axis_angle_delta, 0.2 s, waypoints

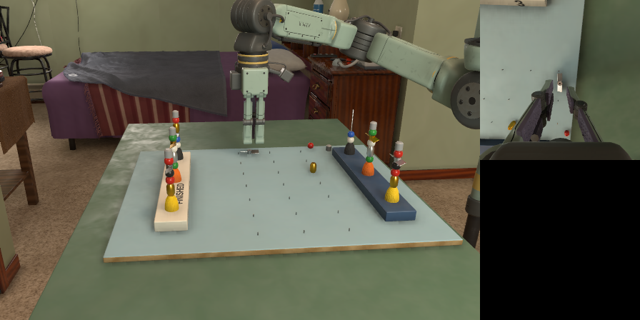R 674 -127 58, 0 0 -100, 3 -100 0, 24. Base. Camera 774 783 355, -7 -93 -37, -100 8 0

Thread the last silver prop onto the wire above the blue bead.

position: -0.1 0.1 -1.8; rotation: 0.05 0.04 -1.00 0.7
base: 0.0 0.0 0.0
